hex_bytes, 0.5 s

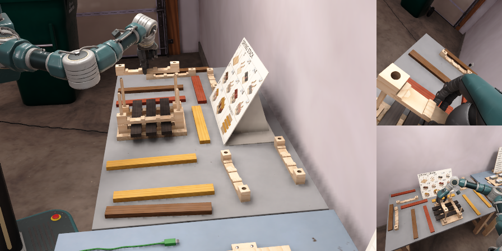R -195 590 1645, -1 100 1, -8 -1 100, 22, tips 15 29 124, 23 66 125, 6 66 125, -10 43 56, -22 42 51. Base. Camera 796, -2 46 89, 100 5 0

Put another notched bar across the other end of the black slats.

8098018AF7E77F37C7EDD800800800800800800800800800800800800800800800800800800
